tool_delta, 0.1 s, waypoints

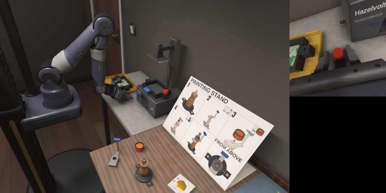R -91 676 1055, 71 54 45, 54 0 -84, 44. Base. Camera 699, 1 54 84, 100 -2 0

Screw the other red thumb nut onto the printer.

R498501504500500500500 B500500500
